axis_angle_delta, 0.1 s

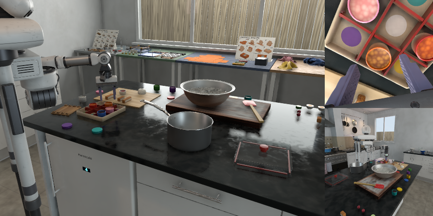R 622 208 71, 1 0 -100, -92 40 -1, 62. Base. Camera 16 -1128 557, 55 75 -36, 80 -59 0

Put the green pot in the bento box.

position: 0.0 0.0 1.7; rotation: -0.02 -0.98 -0.19 0.1
base: 0.0 0.0 0.0
